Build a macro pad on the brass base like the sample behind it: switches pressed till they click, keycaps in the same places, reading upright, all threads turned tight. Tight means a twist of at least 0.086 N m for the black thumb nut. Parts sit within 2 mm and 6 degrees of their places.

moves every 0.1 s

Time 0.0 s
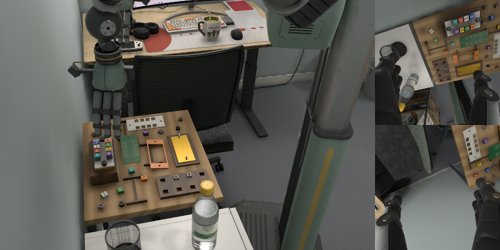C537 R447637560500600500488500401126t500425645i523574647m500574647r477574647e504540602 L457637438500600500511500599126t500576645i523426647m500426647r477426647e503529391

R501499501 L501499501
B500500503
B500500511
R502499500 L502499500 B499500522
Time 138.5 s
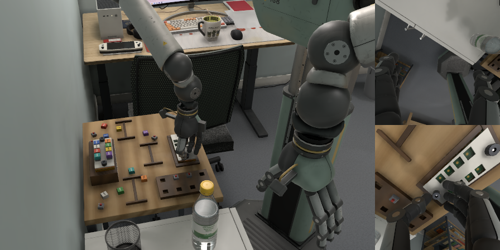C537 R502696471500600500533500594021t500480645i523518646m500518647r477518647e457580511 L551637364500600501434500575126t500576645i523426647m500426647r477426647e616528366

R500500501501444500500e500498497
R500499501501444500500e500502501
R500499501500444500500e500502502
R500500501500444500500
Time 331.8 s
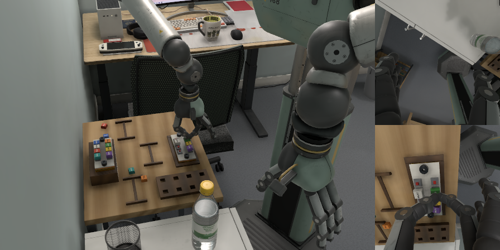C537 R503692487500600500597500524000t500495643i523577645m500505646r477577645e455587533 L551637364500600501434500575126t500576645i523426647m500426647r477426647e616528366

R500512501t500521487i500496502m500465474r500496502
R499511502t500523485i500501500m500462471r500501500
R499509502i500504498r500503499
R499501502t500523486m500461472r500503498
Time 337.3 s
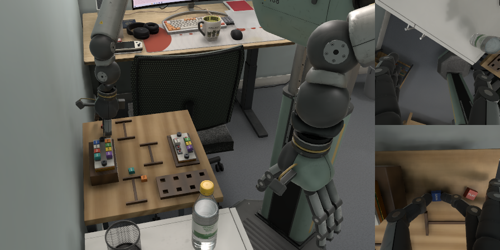C537 R433701499487599495471501596014t500482644i523591639m500513645r477593637e455576554 L551637364500600501434500575126t500576645i523426647m500426647r477426647e616528366

Rt500502500i500501499m500498500r500499501
Rt500501500i500502498r500502498
Rt500502500i500503498r500504497
Ri500500499
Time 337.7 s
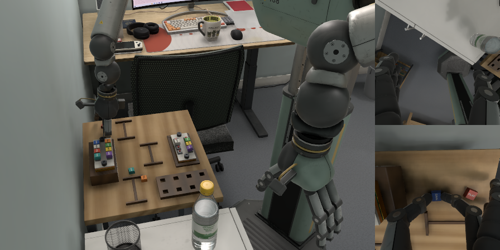C537 R433701499487599495471501596014t500482644i523593637m500513645r477592638e455576554 L551637364500600501434500575126t500576645i523426647m500426647r477426647e616528366

Rm500497499r500500499
Ri500500499r500500499
Ri500499501r500499500
Ri500499501r500498501
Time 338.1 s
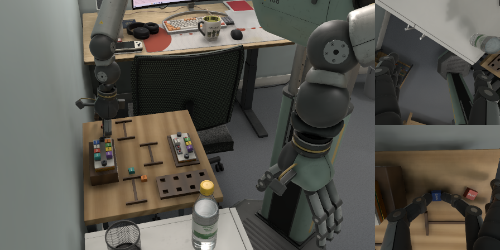C537 R433701499487599495471501596014t500482645i523592637m500513645r477593636e455576554 L551637364500600501434500575126t500576645i523426647m500426647r477426647e616528366

hold
hold
hold
R501499500
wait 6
Rt500501500m500498500
Rt500499500m500499500
Rm500501500
Rt500499500
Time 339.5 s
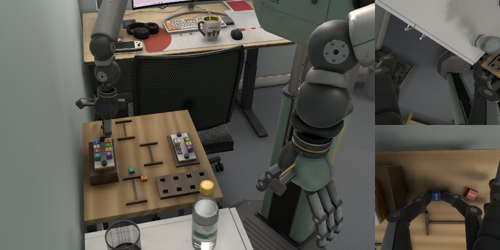C537 R433701499487599495471501596016t500481645i523591638m500514645r477591638e455576554 L551637364500600501434500575126t500576645i523426647m500426647r477426647e616528366

Rt500499500m500502500
Rt500498500m500502500
Rt500497500m500503500
Ri500504497m500504500r500504497
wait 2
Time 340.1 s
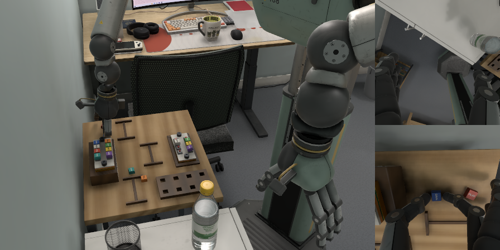C537 R433701499487599495471501596022t500478645i523593636m500518646r477593636e455576554 L551637364500600501434500575126t500576645i523426647m500426647r477426647e616528366

Ri500502499r500502499
hold
hold
R501489500
R501481501
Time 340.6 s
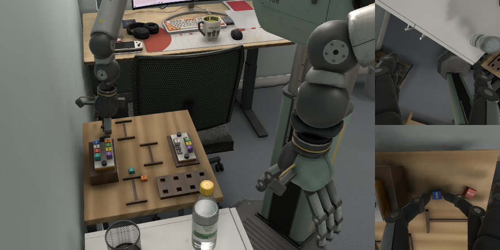C537 R433698498487599495471501596023t500478645i523595635m500519646r477595635e455575555 L551637364500600501434500575126t500576645i523426647m500426647r477426647e616528366

R500481501i500503497m500501501r500503498
R500486501501500500500i500505496m500502501r500505496
R501492500i500506495r500505496
R501496500i500505496r500504496
